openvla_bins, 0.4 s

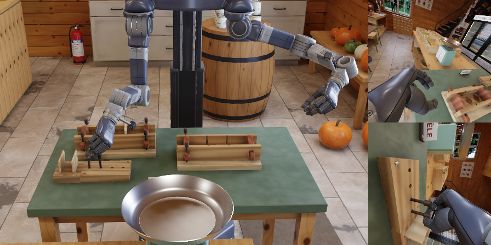R -334 115 1632, -72 70 2, 38 42 -83, 3, tips 15 34 125, 16 59 126, 6 44 72, -10 40 64, -21 40 59. L 451 -54 1694, -79 56 25, -3 -44 90, 31, tips 15 -24 125, 24 -69 125, 6 -70 125, -10 -40 66, -21 -40 59. Base. Camera 895, 0 -90 -43

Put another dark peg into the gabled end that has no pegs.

129 97 113 128 125 127 0 127 130 128 128 126 128 128 128 126 128 128 126 128 128 127 128 128 128 128 128 128 82 128 128 128 128 128 128 128 128 128 128 128 128 128 128 128 128 128 128
